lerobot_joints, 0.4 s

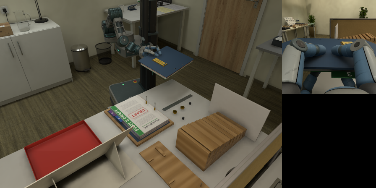R joints -9 -81 47 99 -42 -51 102, 59 656 974, -43 90 3, 62 32 -71, 33, tips 0 -22 153, 21 0 153, 0 30 154, -30 0 155. Torso joints 506. Base. Camera 661 1784 1597, -31 -74 -59, -92 39 -1
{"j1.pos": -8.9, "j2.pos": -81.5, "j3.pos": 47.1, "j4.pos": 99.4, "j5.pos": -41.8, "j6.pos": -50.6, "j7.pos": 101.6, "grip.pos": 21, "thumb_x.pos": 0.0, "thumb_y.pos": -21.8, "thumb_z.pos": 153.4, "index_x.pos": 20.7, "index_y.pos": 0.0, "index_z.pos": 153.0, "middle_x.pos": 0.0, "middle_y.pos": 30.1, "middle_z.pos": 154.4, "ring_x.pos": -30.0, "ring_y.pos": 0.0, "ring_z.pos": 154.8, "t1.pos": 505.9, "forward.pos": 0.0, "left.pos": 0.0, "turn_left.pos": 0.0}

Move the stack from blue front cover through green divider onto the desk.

{"j1.pos": -11.3, "j2.pos": -84.5, "j3.pos": 50.2, "j4.pos": 110.2, "j5.pos": -33.1, "j6.pos": -69.2, "j7.pos": 104.1, "grip.pos": 11, "thumb_x.pos": 1.0, "thumb_y.pos": -5.9, "thumb_z.pos": 144.1, "index_x.pos": -19.3, "index_y.pos": 2.0, "index_z.pos": 114.0, "middle_x.pos": 9.0, "middle_y.pos": -7.0, "middle_z.pos": 134.3, "ring_x.pos": 2.1, "ring_y.pos": 4.0, "ring_z.pos": 138.7, "t1.pos": 506.3, "forward.pos": 0.0, "left.pos": 0.0, "turn_left.pos": 0.0}
